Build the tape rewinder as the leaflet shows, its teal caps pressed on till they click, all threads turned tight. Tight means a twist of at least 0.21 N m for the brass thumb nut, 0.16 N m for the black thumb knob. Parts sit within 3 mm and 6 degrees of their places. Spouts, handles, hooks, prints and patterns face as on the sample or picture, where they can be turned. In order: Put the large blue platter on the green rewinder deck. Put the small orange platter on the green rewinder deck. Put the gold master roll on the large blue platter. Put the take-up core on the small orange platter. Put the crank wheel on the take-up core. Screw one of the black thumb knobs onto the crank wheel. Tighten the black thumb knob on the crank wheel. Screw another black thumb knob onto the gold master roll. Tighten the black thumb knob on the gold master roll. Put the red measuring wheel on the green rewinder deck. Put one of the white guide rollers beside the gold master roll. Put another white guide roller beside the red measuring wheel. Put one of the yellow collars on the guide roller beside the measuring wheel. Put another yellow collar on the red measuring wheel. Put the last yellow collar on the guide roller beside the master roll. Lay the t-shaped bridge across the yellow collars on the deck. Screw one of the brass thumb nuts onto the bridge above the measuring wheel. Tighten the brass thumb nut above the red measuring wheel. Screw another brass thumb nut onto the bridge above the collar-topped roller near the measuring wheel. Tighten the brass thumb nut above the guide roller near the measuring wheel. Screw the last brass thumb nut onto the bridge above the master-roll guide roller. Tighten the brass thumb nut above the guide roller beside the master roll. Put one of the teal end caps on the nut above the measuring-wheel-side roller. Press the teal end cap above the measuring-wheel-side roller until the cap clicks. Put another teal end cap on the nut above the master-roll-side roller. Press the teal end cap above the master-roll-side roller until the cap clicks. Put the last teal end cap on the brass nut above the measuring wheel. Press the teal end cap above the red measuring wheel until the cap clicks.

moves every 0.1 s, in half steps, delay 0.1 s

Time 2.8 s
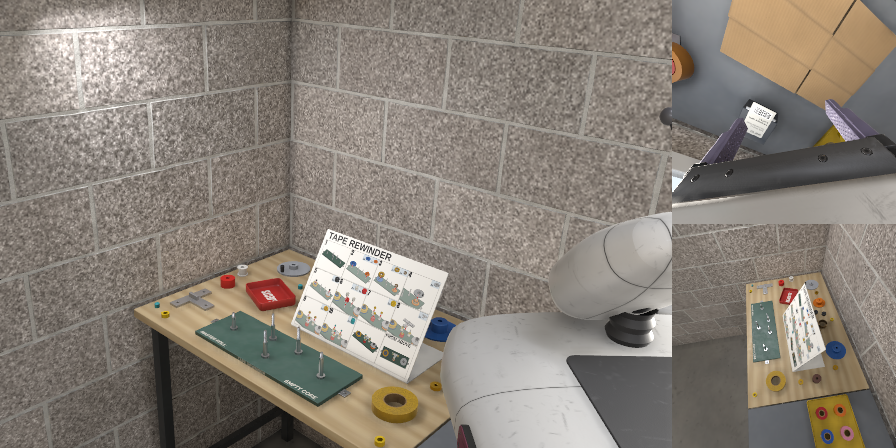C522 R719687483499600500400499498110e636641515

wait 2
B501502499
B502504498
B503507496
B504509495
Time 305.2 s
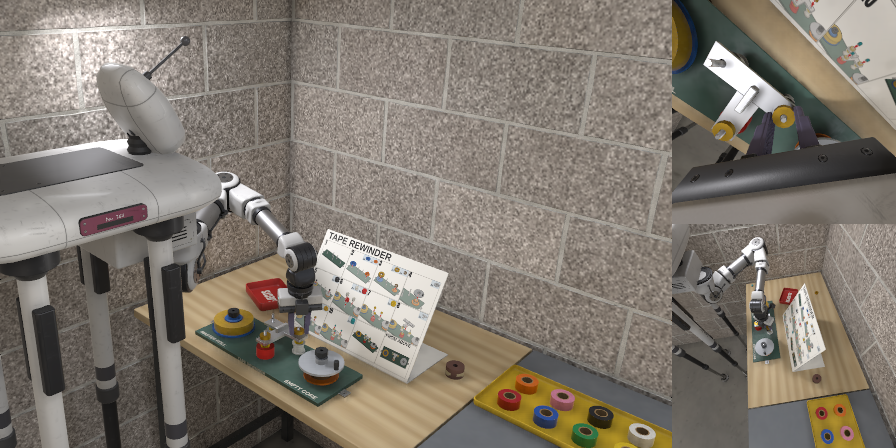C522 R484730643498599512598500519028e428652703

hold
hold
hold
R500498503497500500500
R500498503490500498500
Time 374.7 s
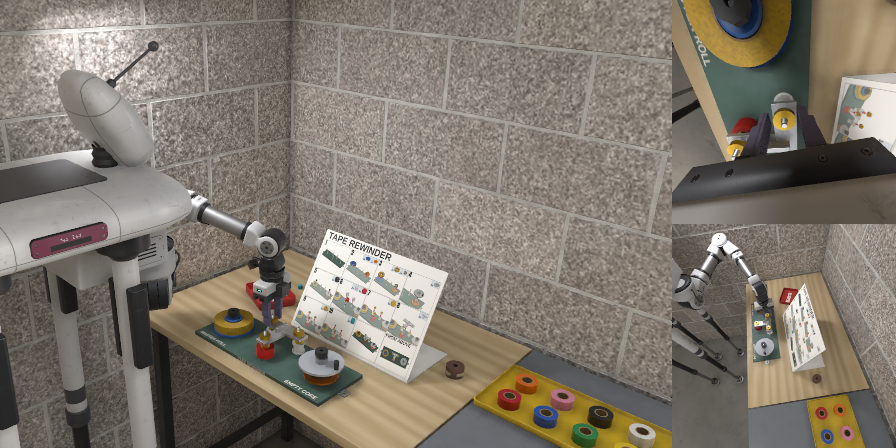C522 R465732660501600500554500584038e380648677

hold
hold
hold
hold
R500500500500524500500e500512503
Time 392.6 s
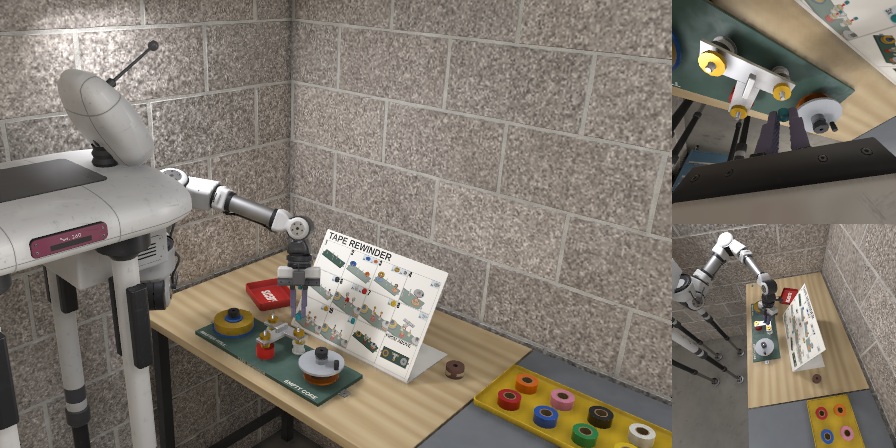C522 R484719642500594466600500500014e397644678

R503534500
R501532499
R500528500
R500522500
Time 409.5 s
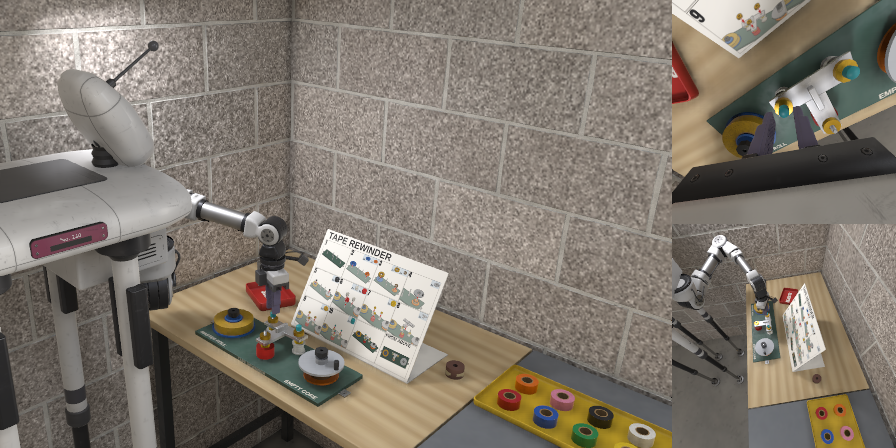C522 R465723660500600500547500412014e378651677

hold
hold
R500504500
R500510500
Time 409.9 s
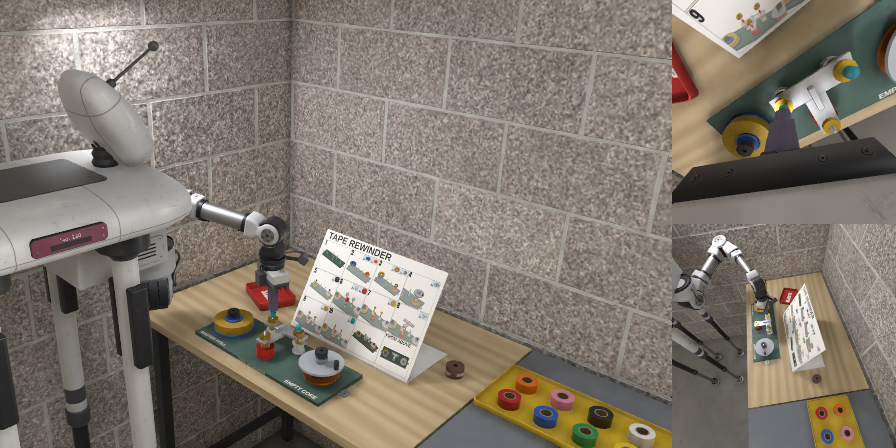C522 R465724660500600500547500412000e378651677

R500518500
R500522500
R500530500
R500538500
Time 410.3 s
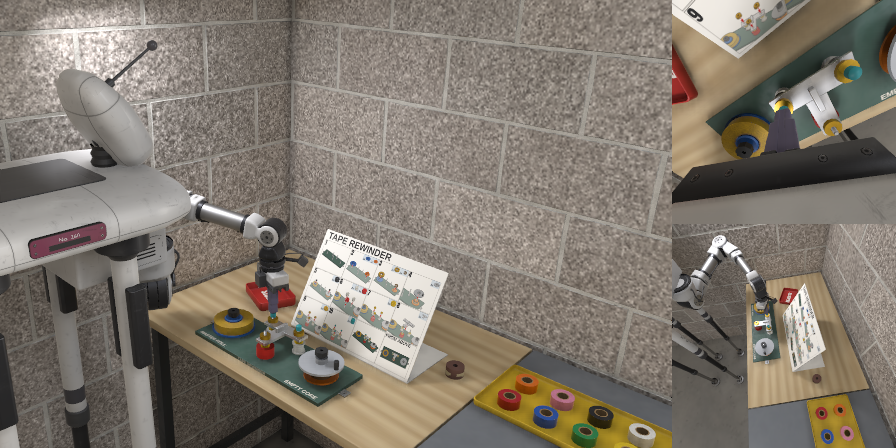C522 R465724660501600501548500412000e378652677

hold
hold
R500528500
R500518500
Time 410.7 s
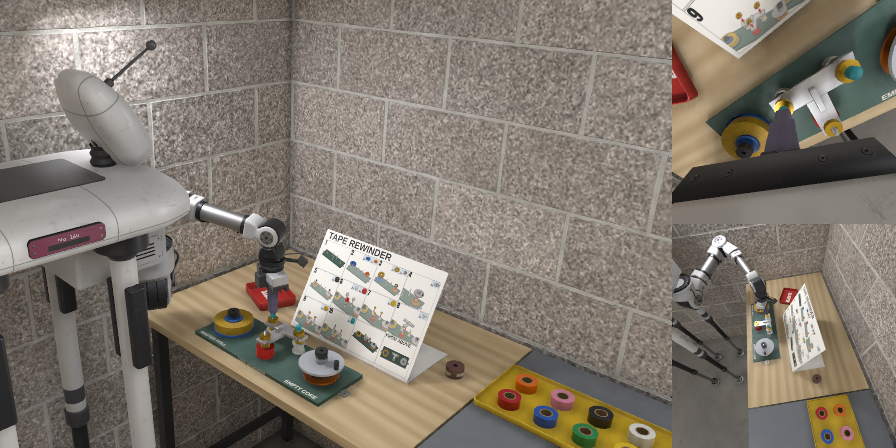C522 R465725660501600501547500412000e378652677

R500512500
R501508499
hold
hold
hold
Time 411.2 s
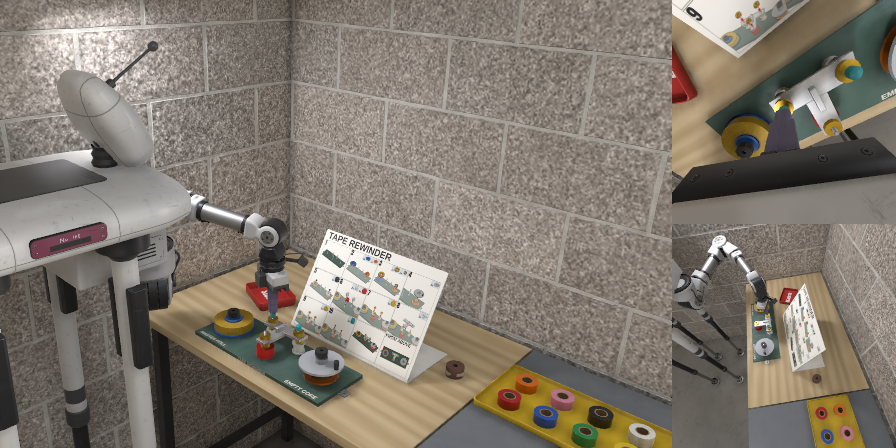C522 R465725660500600500548500412000e378652677

R500494500
R499480501500502500538
R485470508500506500500
R465470518500510500500
R434480534500520500500
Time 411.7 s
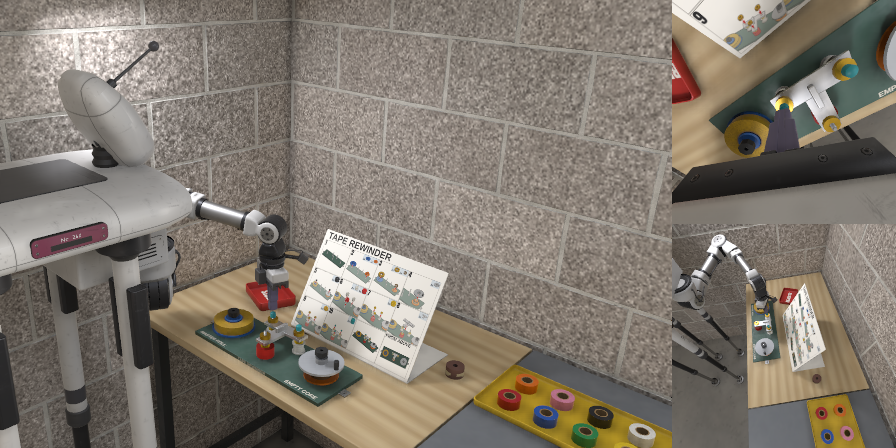C522 R465721660500600500546500411000e377650676

R411492547500528500500
R396504552500536503500
R395512553498538504500
R396518552498540507500
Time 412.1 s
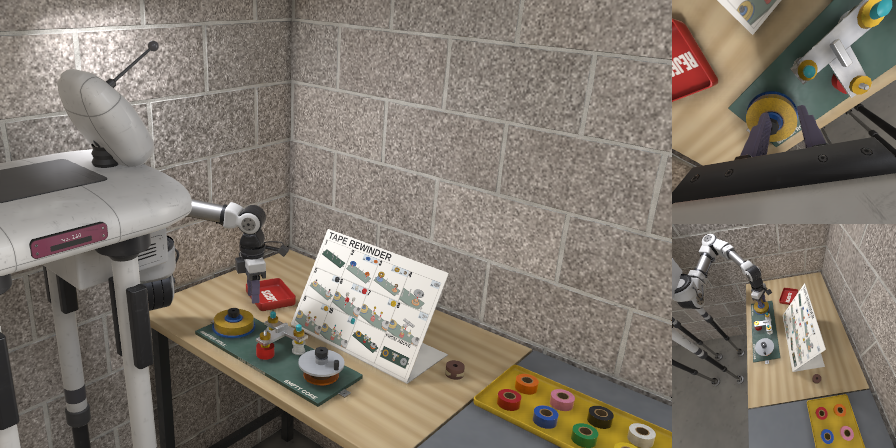C522 R446719669500600500526500403038e354653667

R399522552499540508500
R402524549501542510500e435524456
R405524549501542510500e440522457
R404526548501542510500e447518456
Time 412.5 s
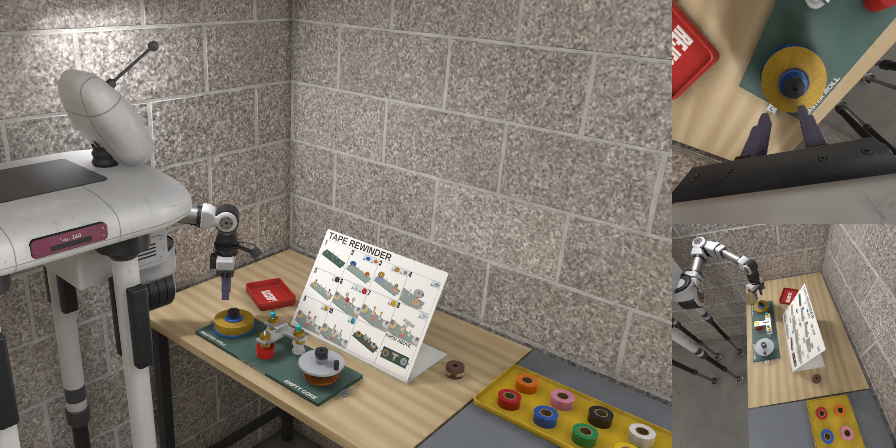C522 R426724679495600500498500400038e341657658

R405528549502540509500e450510453
R406528548501540507500
R406530548502542506500
R405532549501542504500
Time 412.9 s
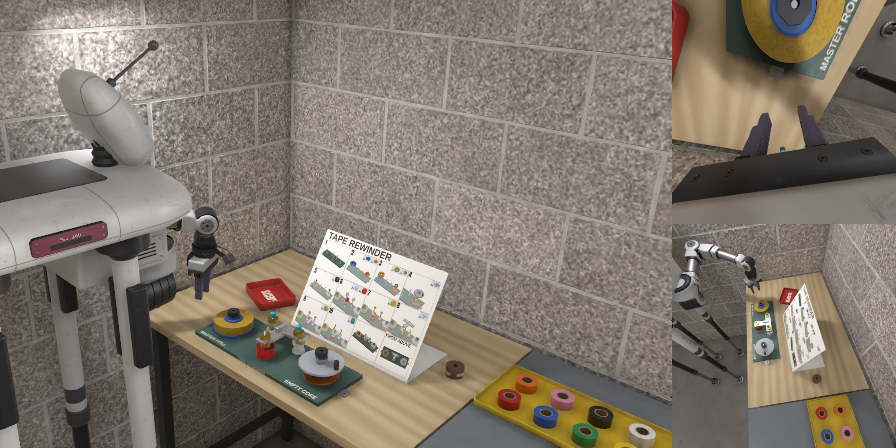C522 R407729689490599503471500404038e331660648

R403534551503540503500
R402536552501540501500
R403538551501538501500
R412538546500532500500
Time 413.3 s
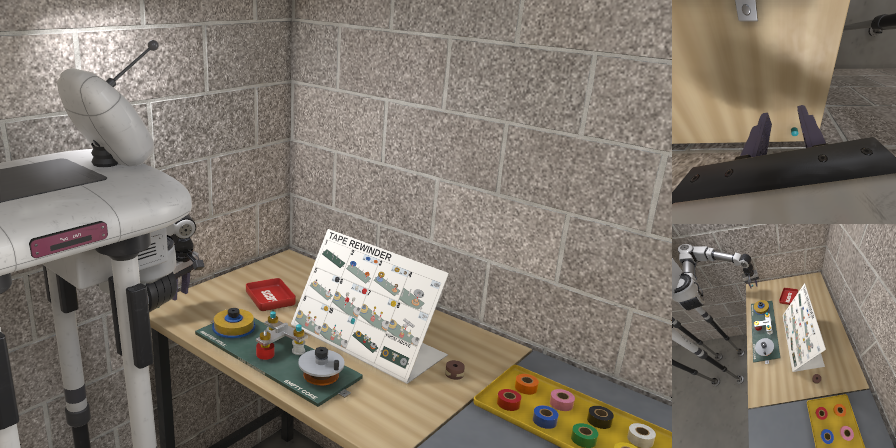C522 R391735698490599506448500414038e325662641

R424534538500526500500
R447526528500518500500
R468516518501512501500
R485508508
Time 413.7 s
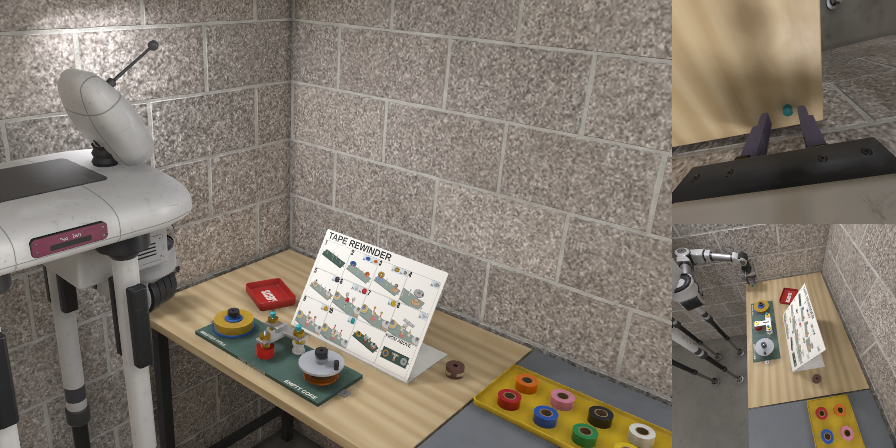C522 R375742706492599508433500426038e321666635

R493504504
hold
hold
hold
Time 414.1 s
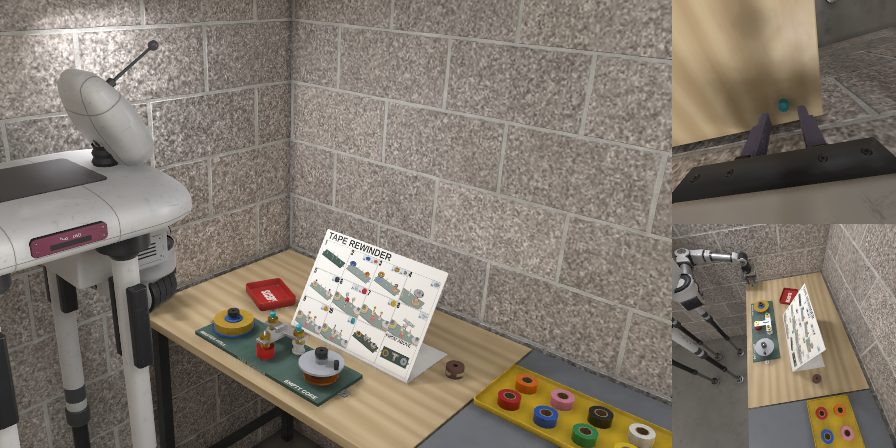C522 R373743707491599508431500427038e321666635

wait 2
R503504495
R506510492
R505518493
R501522499
